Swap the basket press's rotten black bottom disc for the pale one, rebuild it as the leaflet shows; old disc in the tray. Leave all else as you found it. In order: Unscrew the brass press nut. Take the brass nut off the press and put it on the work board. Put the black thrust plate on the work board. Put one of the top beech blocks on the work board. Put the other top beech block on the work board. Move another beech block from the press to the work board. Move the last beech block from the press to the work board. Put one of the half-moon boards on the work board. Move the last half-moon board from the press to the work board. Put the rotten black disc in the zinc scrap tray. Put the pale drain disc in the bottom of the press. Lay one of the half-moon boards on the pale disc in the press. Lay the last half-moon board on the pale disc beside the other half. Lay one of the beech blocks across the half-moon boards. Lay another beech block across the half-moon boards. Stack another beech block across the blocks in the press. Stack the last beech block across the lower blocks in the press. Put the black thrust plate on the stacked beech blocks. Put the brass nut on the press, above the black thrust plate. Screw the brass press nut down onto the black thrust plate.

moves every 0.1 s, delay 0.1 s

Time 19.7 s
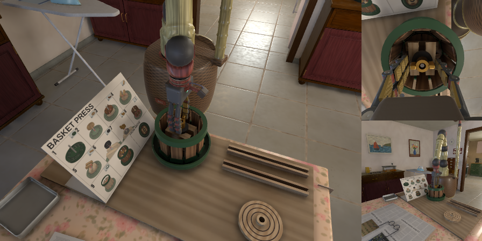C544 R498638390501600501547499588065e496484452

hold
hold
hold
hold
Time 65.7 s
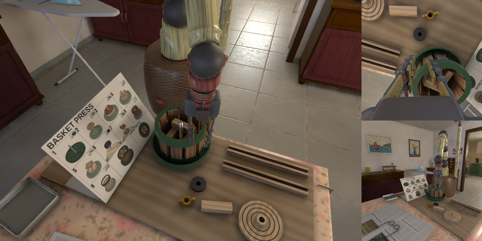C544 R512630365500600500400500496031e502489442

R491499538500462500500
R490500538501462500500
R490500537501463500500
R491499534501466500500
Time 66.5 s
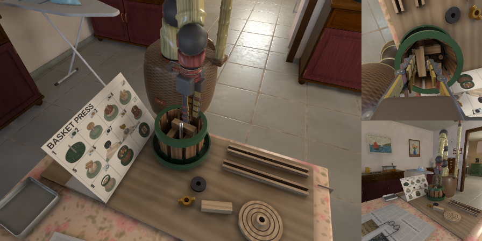C544 R505631392500600500445500416031e498482460

hold
hold
hold
hold
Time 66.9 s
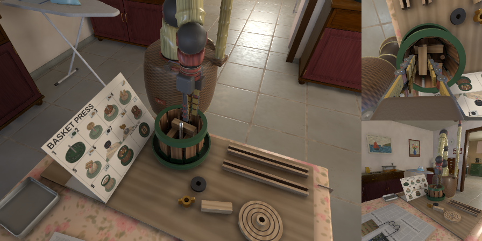C544 R505631394500600501450501413031e498482461

R500504501
R500512501500501500500
R500522501
R499527500
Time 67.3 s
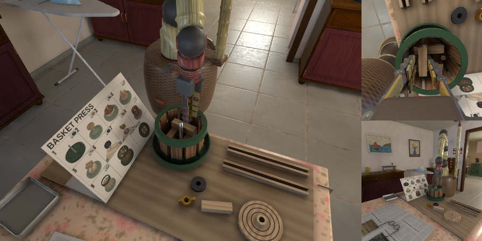C544 R505634394500600501450501414031e498483459

R499526501
R499520501
R499514502
R499509502
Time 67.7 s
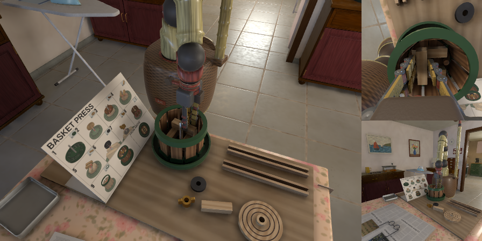C544 R505644393500600501450501414031e499487451

R500504501
hold
hold
R499498501499500500486
hold
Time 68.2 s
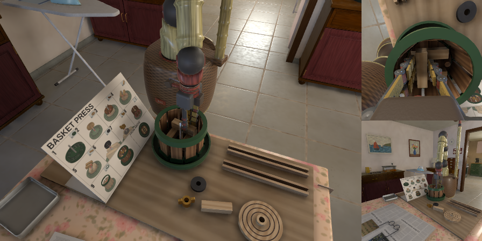C544 R505646393500600501450501414031e499489449

hold
hold
hold
hold
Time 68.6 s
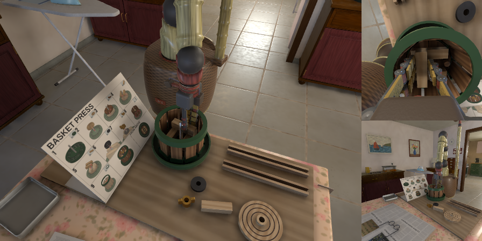C544 R505646393500600500450500414028e499489449

hold
hold
hold
hold
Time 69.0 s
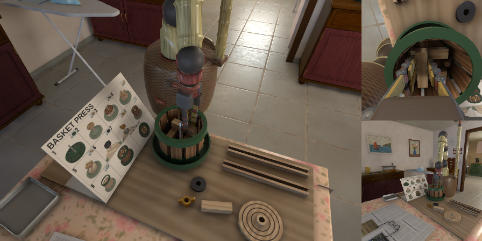C544 R505646393500600500450500414026e499489449

R500492502
R500483502
R500468502
R500456501
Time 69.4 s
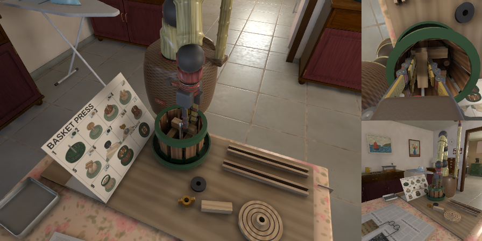C544 R505643393500600500450500414026e499486454

R501451498
R502454491
R504469476501498500500
R506484461501497500500
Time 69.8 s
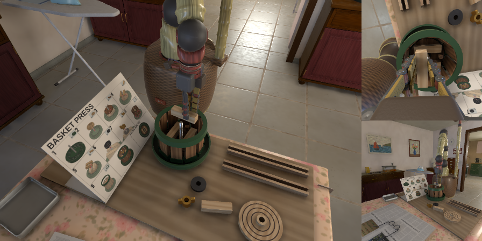C544 R505626392500600500449500414026e498480463

R508497450501496500500
R509501445500496499500
R509502445499495499500
R508501447498495500500
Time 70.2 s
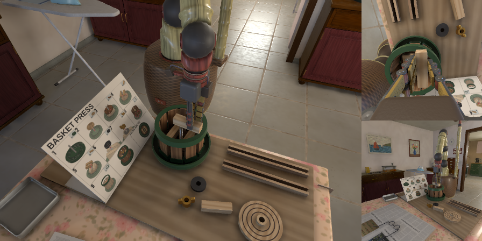C544 R509623371500600502454502411026e500486446

R508503447498495500500
R508506447498496500500
R508513448499496500500
R508519450499496500500
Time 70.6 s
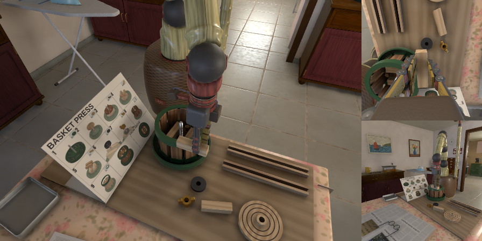C544 R512625351500600502460502408026e502493434

R508526453499495499500
R507529455498495499500
R506531457498495500500
R506531457498496500500
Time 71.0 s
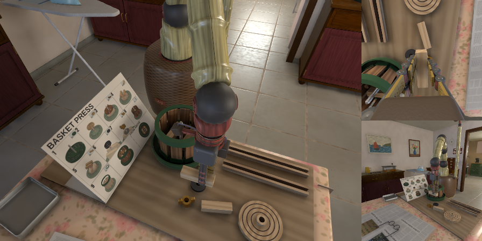C544 R515637329500600502467502406026e504511413

R507532457498496500500
R507533458498496499500
R505538467498497500500
R503542478498498500500
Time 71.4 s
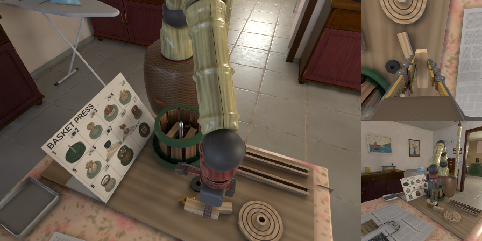C544 R518651311501600502472502404026e506530399

R501539491
R500529498
R499518502
R499510502500500500510
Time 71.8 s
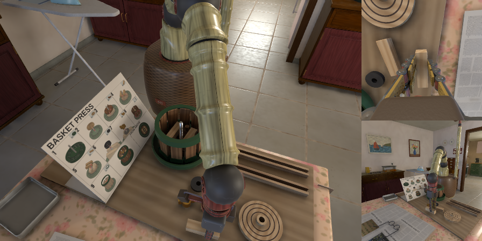C544 R519665307500600501473501404026e507539396

R499504502500500500508
hold
hold
hold
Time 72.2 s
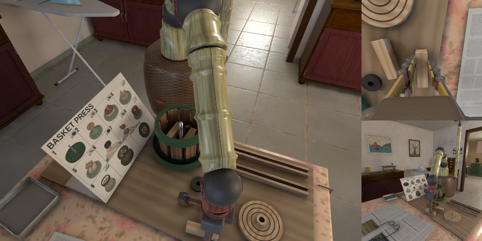C544 R518668307500600500473500404026e507541395

hold
hold
hold
R500489501
R500479502500499500500
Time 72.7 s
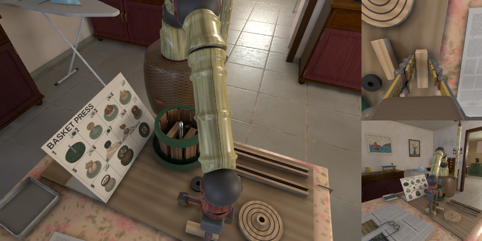C544 R518668307500600501473501404034e507540395

R498463506500497500500
R496454515501494499500
R493453529502488499500
R489461542504482499500
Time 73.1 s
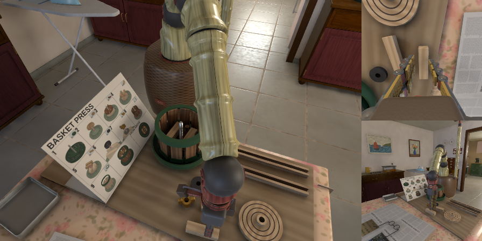C544 R518657309501600501477501403034e506532399

R488468550505478500500
R487468550505477500500
R488469551505477500500
R487469551505477500500
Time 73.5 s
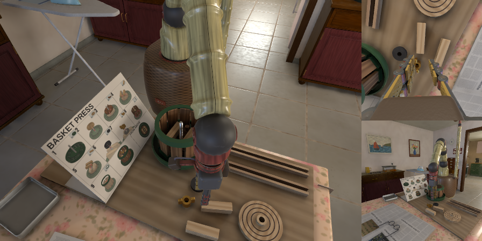C544 R514643327500600505504505400034e504514410

R487472553505477501500
R487474554505477502500
R486480556505477502500
R486486557505477502500
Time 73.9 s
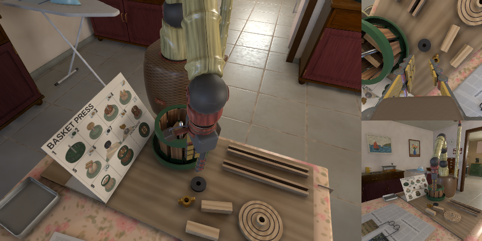C544 R508631350496599511539512409034e502497428

R485493559505477502500
R486497559505477503500
R485500559504477503500
R486500558504477503500
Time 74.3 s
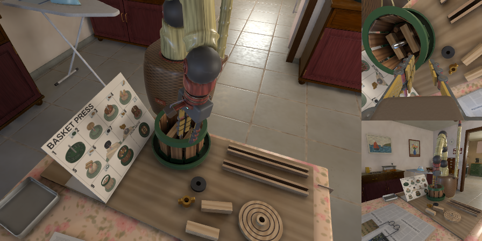C544 R502629373489598513565518426034e501488443

R486500553503479503500
R488499546503482503500
R491500534502487502500
R495499521502492501500
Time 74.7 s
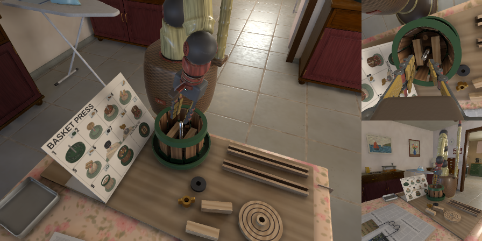C544 R497629393481597513582523447034e500484455

R497499510
R499499504501499501500
hold
hold
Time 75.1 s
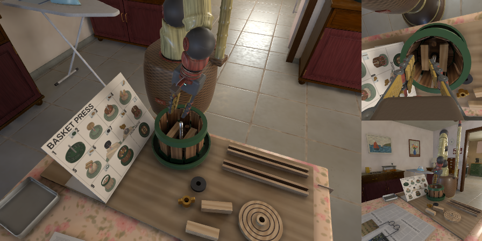C544 R497630397479597513584524452034e501483456

hold
R499504502
R499512502
R498523502
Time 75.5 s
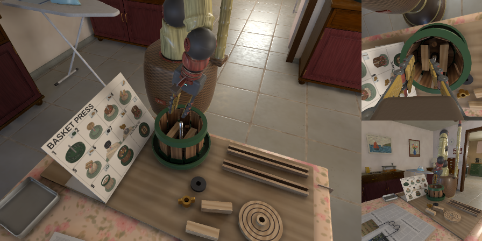C544 R497630397479597513584524452034e501483455

R497530503
R496534504
R496533504
R496528504
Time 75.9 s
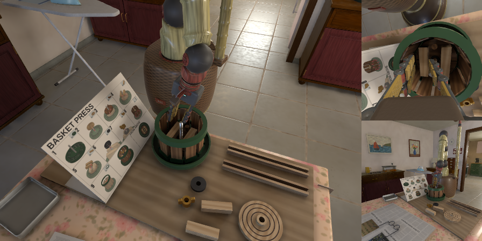C544 R495644397479597513584525452034e502491445

R497521504
R498514503
R498509503
R499505502
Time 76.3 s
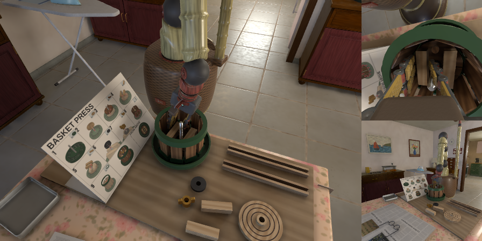C544 R494652398479597513584525452034e502494441

hold
R500498501
R500498501499499500483
hold
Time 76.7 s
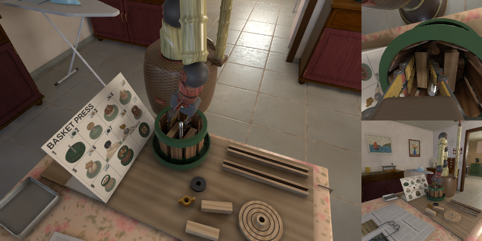C544 R494654398479597513584524452034e502495440

R499498501500500500500
R499498501
hold
hold
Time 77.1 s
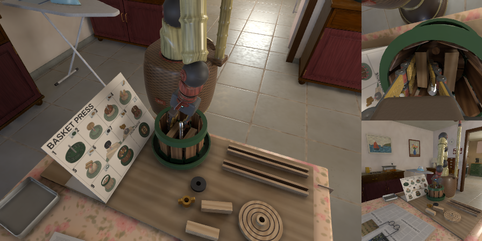C544 R494653398479597513584524452029e502495440

hold
hold
hold
hold
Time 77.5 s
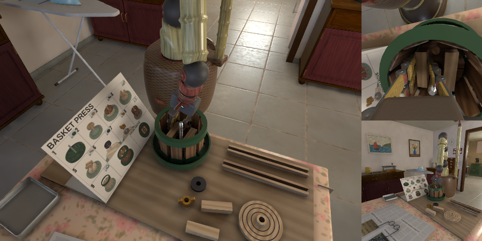C544 R494654398479597513584524452028e502495440

R501492501
R502484500
R502469500
R501457501
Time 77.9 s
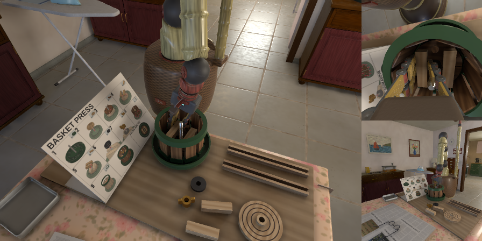C544 R495648398479597513584524452027e502491444

R501446500
R500445499
R499452491501504500500
R498463480501510500500
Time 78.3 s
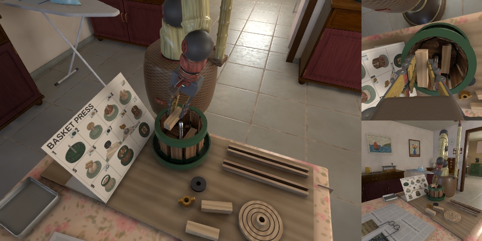C544 R495627397480597512584524450027e500482457

R496479464501517500500
R494493452500523500500
R493501446500527500500
R493502445499527501500
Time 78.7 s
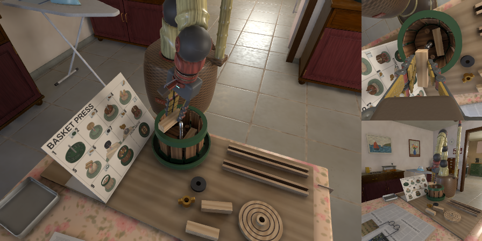C544 R493623382484597518569525432027e499484449

R493501447499527501500
R493502448499528501500
R494507449499529500500
R494515453499531501500
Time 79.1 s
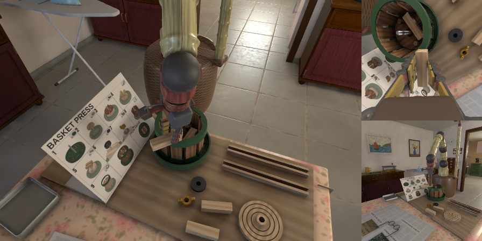C544 R490625357493597524533525409027e495497426

R496530465499532501500
R498543480499532501500
R500552493498529500500
R500553500498526500500
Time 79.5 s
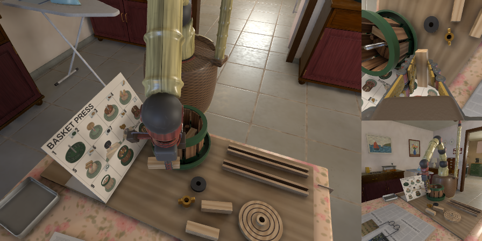C544 R489638346501597526496526404027e492507415

R500554504499520500500
R500551503499513501500
R500543502499506501500
R500531502499502500500
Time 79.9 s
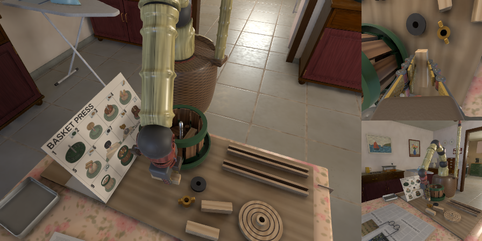C544 R489660346507597524472525407027e489519408

R500519502
R500511503499500500510
R500504502499500500508
hold
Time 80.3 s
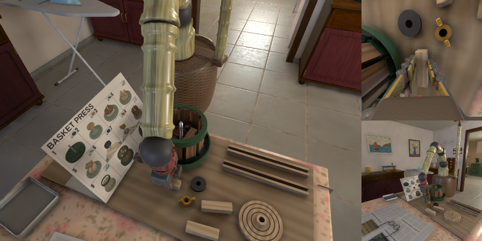C544 R489667347508597523471524407027e488525404

hold
hold
hold
hold
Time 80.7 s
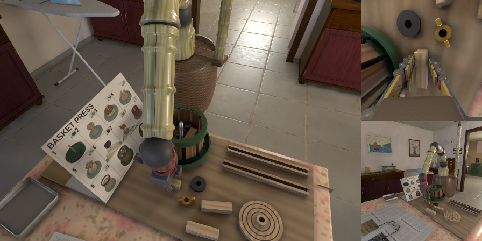C544 R489668346508597523471525408035e488526404

hold
hold
hold
R499490501
R499480501
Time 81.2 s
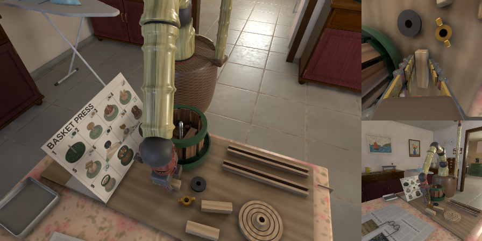C544 R489668347508597523471525407035e488525405

R500464502500503500500
R501454504500508500500
R501450505500518500500
R501453507501527500500
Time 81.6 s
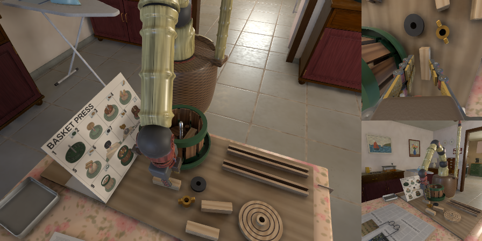C544 R489656347509597523467524409035e488517409

R502457509501533500500
R503458510501535500500
R504462513501536500500
R505467517501535500500
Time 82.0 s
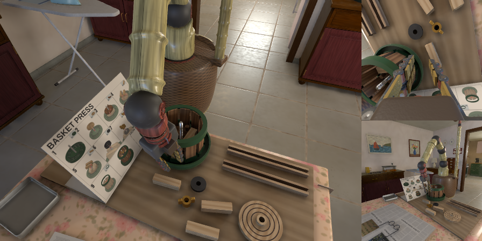C544 R490639350517597517432524431035e487505420

R506477524501535500500
R507486530501535501500
R509494537501536501500
R510497539500536500500
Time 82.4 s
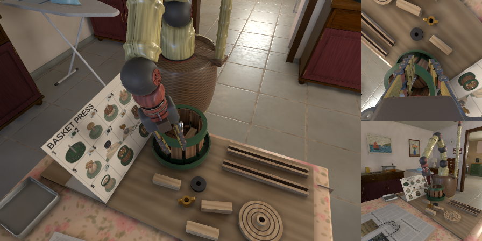C544 R493629360523597506406524478035e487491437

R510499541500535500500
R509500541501534500500
R509500538501532500500
R508499532501528500500
